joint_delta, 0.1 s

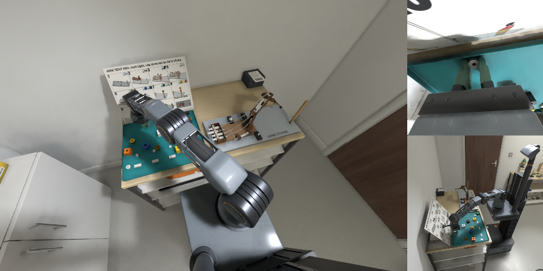R joints -28 73 38 0 69 29, 621 304 16, 0 0 -100, -2 -100 0, 19. Torso joints 466. Base. Camera 8 145 682, 54 -17 -82, -30 -95 0

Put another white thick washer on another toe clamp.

R500487508500503500482 B500500500
